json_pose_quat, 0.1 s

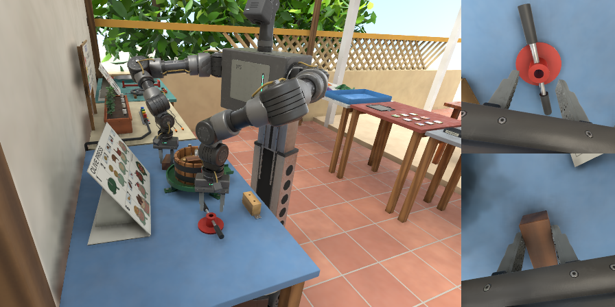R 387 -263 858, 0 0 -100, 73 -68 0, 39. L 487 205 901, 1 0 -100, 72 -69 1, 56. Base. Camera 978 794 1471, -63 -65 -43, -74 68 5
{"right": {"position": [0.387, -0.263, 0.858], "rotation": [0.000, -0.916, -0.401, -0.002], "gripper": 0.039}, "left": {"position": [0.487, 0.205, 0.901], "rotation": [0.002, 0.920, 0.392, 0.004], "gripper": 0.056}, "base": [0.000, 0.000, 0.000]}

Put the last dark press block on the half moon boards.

{"right": {"position": [0.387, -0.263, 0.883], "gripper": 0.029}, "left": {"position": [0.487, 0.204, 0.882], "rotation": [-0.004, 0.920, 0.392, 0.001]}}
